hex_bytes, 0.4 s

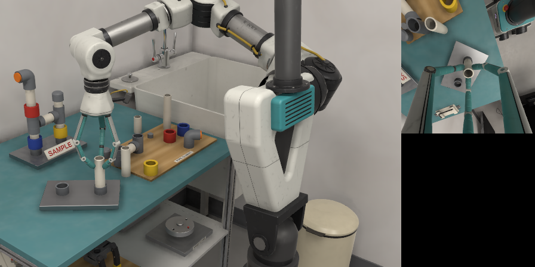R -235 654 1184, 0 100 -2, -1 -2 -100, 20, tips 0 -16 198, 14 8 199, -14 9 199. Base. Camera 759, 2 43 90, 100 -5 0

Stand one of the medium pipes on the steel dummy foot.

8087F3895800800800F7A800800800800800800800800800800800800
